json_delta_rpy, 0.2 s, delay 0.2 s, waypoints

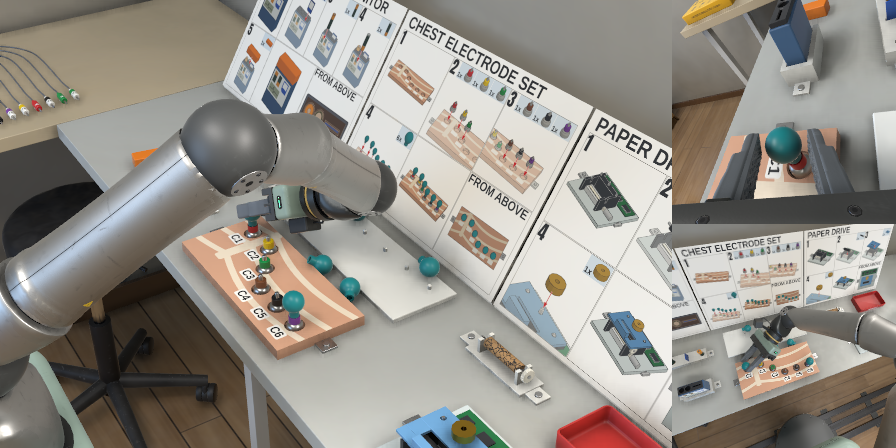R 491 203 900, -39 80 -45, 90 24 -35, 37. Camera -43 -967 1707, 42 73 -55, 86 -51 -2

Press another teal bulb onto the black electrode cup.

{"arm": {"position": {"x": 19.4, "y": -29.9, "z": 16.8}, "rotation": {"roll": -6.9, "pitch": -3.6, "yaw": -14.4}}}
